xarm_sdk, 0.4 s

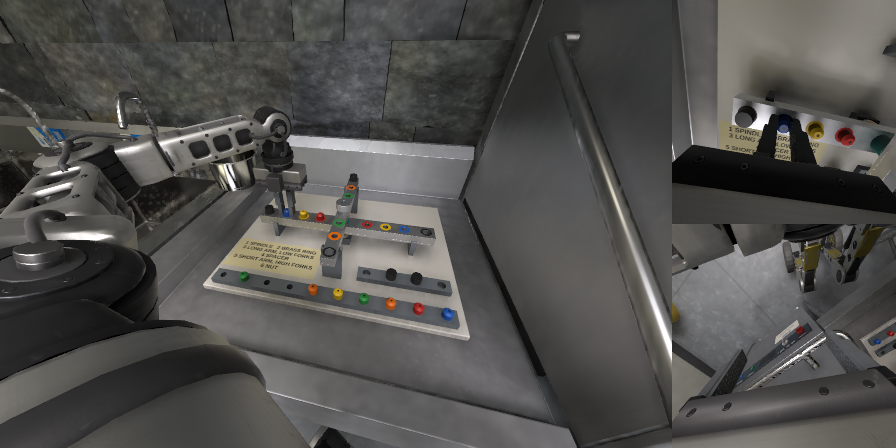R 209 -282 296, 0 0 -100, 0 100 0, 110. L 392 463 87, 1 0 -100, 47 -88 0, 17. Base. Head 40 38. Camera 104 54 416, 60 51 -61, 64 -77 0
right.set_servo_cartesian([209.0, -281.6, 296.3, 179.9, 0.2, -179.9])
right.set_gripper_position(850)
left.set_servo_cartesian([391.8, 462.6, 87.2, 179.7, -0.7, 28.2])
left.set_gripper_position(133)
base.move(0.0, 0.0, 0.0)
head.move(40.1, 38.1)

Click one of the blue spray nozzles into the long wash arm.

right.set_servo_cartesian([210.5, -280.2, 296.9, 180.0, 0.0, -179.9])
left.set_servo_cartesian([391.9, 462.7, 80.2, 179.8, -0.2, 28.1])
left.set_gripper_position(1)
head.move(39.9, 38.0)
